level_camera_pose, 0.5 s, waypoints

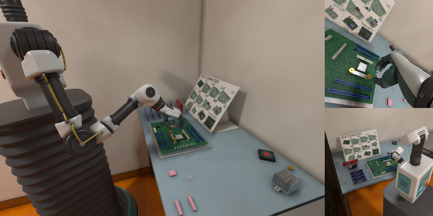R 36 389 634, 6 100 1, 99 -6 10, 24, tips 15 27 125, 24 66 125, 6 66 126, -10 41 66, -21 39 59. Base. Camera 510, -2 41 91, 100 6 0
R509597408506600501599494510024t500500500i500500500m500500500r500500500l500500500 B500500500

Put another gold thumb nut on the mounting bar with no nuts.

R508597408506600501599494509024l500500499 B509500518
